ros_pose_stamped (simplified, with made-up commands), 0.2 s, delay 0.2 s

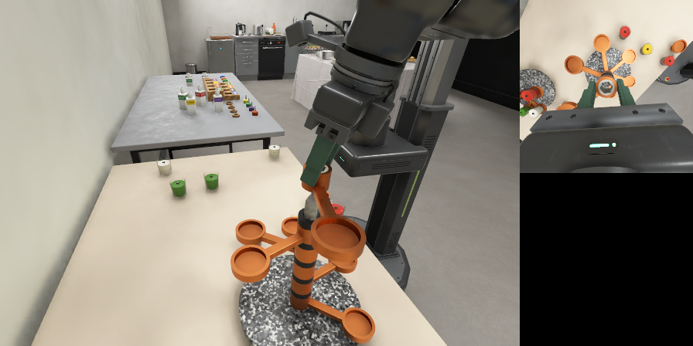R 492 550 324, 19 -18 -97, -69 -73 0, 38. Camera 628 842 502, -16 -84 -51, -98 18 0
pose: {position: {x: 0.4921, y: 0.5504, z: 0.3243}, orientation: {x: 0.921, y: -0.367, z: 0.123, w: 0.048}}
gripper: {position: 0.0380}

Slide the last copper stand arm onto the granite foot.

pose: {position: {x: 0.4927, y: 0.5506, z: 0.2808}, orientation: {x: 0.921, y: -0.367, z: 0.123, w: 0.047}}
gripper: {position: 0.0248}
